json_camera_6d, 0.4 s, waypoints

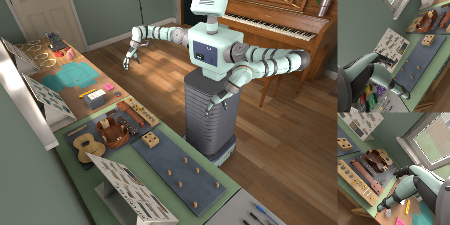R -231 -303 1390, 7 75 66, -71 50 -49, 81, tips 13 -10 103, 20 89 104, 5 90 105. L 213 -5 970, 7 75 66, 91 -31 27, 81, tips 13 10 103, 18 -89 104, 3 -90 105. Base. Camera 1003, -7 -75 -66
{"right": {"position": [-0.231, -0.303, 1.390], "rotation": [0.698, 0.438, -0.566, -0.713, 0.500, -0.491], "gripper": 0.081, "thumb": [0.013, -0.010, 0.103], "index": [0.020, 0.089, 0.104], "middle": [0.005, 0.090, 0.105]}, "left": {"position": [0.213, -0.005, 0.970], "rotation": [-0.409, -0.582, 0.703, 0.910, -0.315, 0.269], "gripper": 0.081, "thumb": [0.013, 0.010, 0.103], "index": [0.018, -0.089, 0.104], "middle": [0.003, -0.090, 0.105]}, "base": [0.000, 0.000, 0.000]}

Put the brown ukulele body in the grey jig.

{"right": {"position": [-0.233, -0.302, 1.391], "rotation": [0.698, 0.437, -0.567, -0.713, 0.501, -0.491], "gripper": 0.081, "thumb": [0.013, -0.010, 0.103], "index": [0.020, 0.089, 0.104], "middle": [0.005, 0.090, 0.105]}, "left": {"position": [0.212, -0.005, 0.970], "rotation": [-0.409, -0.582, 0.703, 0.910, -0.316, 0.268], "gripper": 0.081, "thumb": [0.013, 0.010, 0.103], "index": [0.018, -0.089, 0.104], "middle": [0.003, -0.090, 0.105]}, "base": [0.025, -0.116, 0.198]}
